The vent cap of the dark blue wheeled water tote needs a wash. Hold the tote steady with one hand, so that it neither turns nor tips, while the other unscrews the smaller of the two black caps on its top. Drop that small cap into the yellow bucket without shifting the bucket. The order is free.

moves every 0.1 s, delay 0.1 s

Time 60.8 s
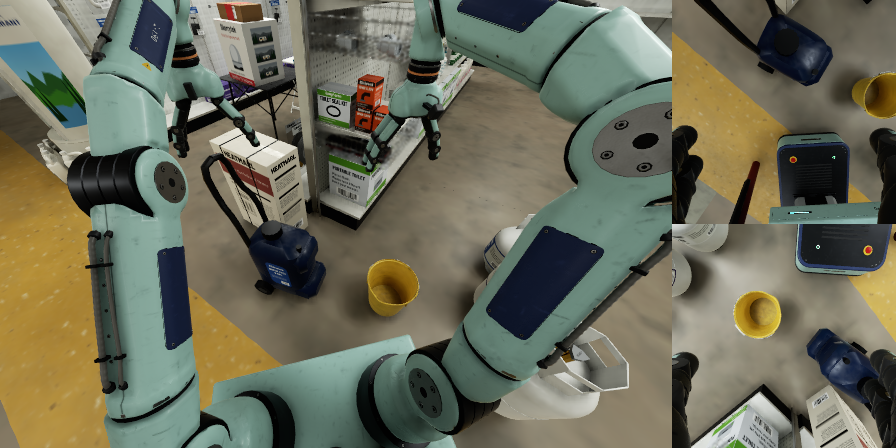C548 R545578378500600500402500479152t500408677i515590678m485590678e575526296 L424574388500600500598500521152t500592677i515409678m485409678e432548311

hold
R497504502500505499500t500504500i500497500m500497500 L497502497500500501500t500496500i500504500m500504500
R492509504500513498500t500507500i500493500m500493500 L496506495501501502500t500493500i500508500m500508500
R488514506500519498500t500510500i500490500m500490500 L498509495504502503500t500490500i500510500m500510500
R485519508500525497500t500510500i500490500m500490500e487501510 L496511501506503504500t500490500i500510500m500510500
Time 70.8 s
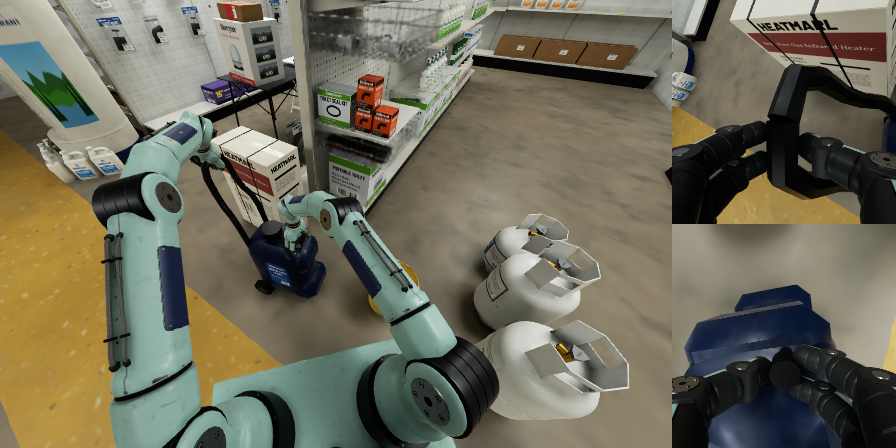C548 R456723413498600504452503412015t500479676i515517678m485514678e506607352 L372627447461575554585551490023t500522676i515477678m485477678e415568322

R501501499501455498500e513502505
R501501499501456498500e519507509
R502501499501461499500e520508510
R502501500501468499500
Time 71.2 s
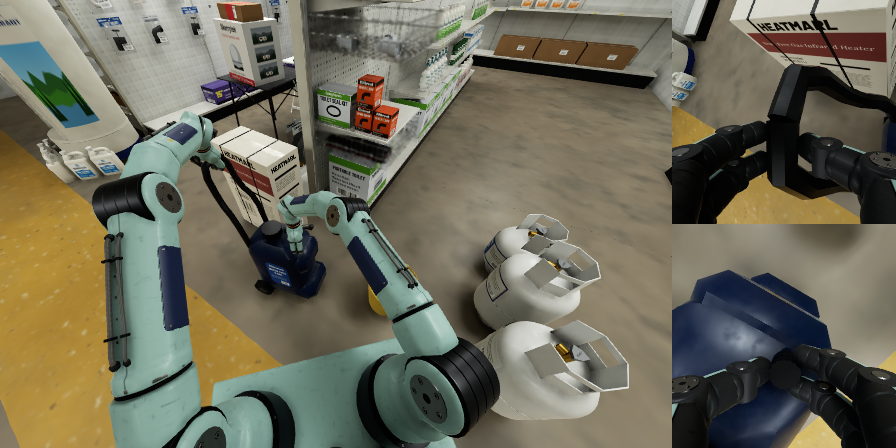C548 R455723412498600505517505402015t500478676i515517678m485514677e511609355 L372627447461575554585551490023t500522676i515477678m485477678e415568322

R502499500501480499500 L500499499
R501497500
R502497501501499500500
R502498501
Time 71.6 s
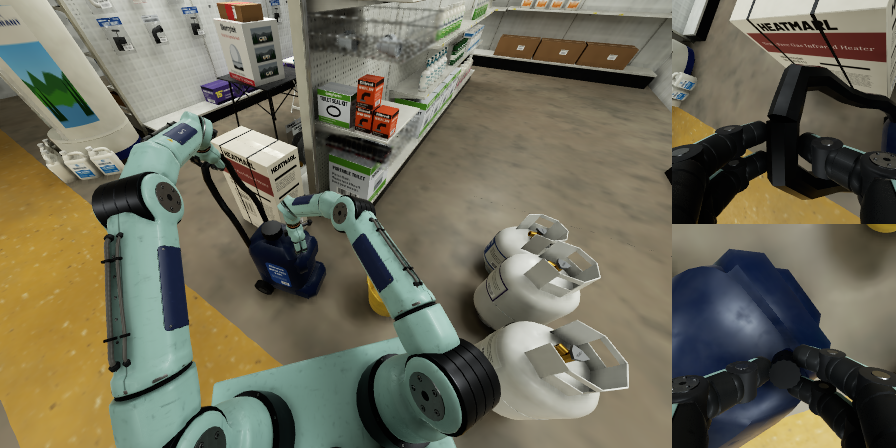C548 R455723412498600505547505412015t500478676i515517678m485514677e514610356 L372627447461575554585551490023t500522676i515477678m485477678e415568322

Rt500520492i500485494m500487495
Rt500518493i500486495m500489496 L501499500
Rt500520492i500484494m500487495
Rt500518493i500487495m500489496
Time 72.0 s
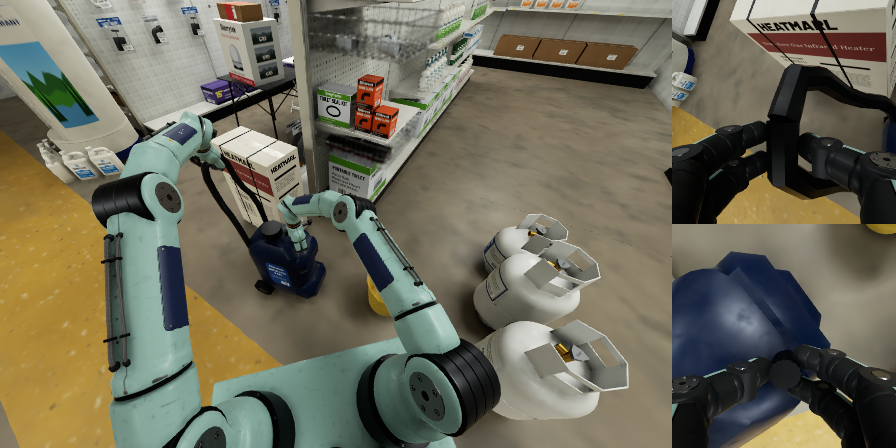C548 R456722412498600506548506412015t500478676i515517678m485514678e514609356 L372627447461575554585551491023t500522676i515477678m485477678e415568322

R500496500t500516494
R500491500
R500485500i500487495
R501480500 Lt500480492i500517494m500517494
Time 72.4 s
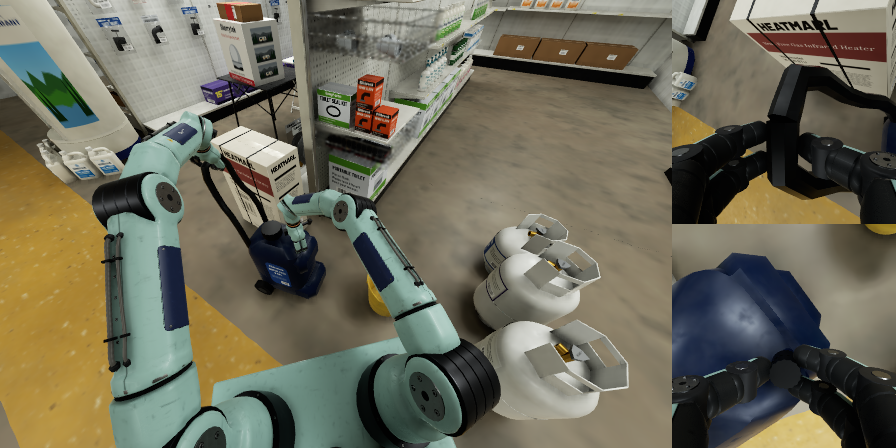C548 R456721412498600506547506412015t500478676i515518678m485514678e514608356 L372627447461575554585551490023t500522676i515477678m485477678e415568322

R512485499499500500500 Lt500491497i500508498m500508498
R527495498497501499500 Lt500501500i500500501m500500501
R542507498497502499500t500517493e531494510 Li500499500m500499500
R551515497497502499500m500490496 L501500499
